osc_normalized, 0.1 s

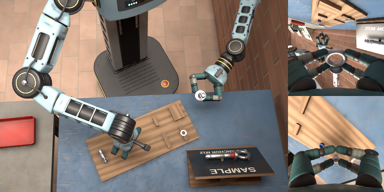R 477 -248 79, 1 3 -100, 59 -81 -2, 0, tips 19 -8 106, 19 7 106, -19 12 109, -19 -13 109. L 453 39 138, 38 -90 -20, 90 42 -15, 33, tips 19 25 109, 19 -24 110, -19 -21 110, -19 21 109. Base. Camera 708 -297 1228, -30 15 -94, 44 90 0

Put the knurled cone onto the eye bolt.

[-0.023, 0.093, 0.105, 0.063, -0.036, 0.197, 0.99, 0.000, 0.000, 0.000, 0.000, 0.000, 0.000, 0.000, 0.000, 0.000, 0.000, 0.000, 0.000, -0.002, -0.001, -0.004, 0.049, -0.040, -0.031, 0.69, 0.000, 0.000, 0.000, 0.000, 0.000, 0.000, 0.000, 0.000, 0.000, 0.000, 0.000, 0.000, 0.000, 0.000, 0.000]
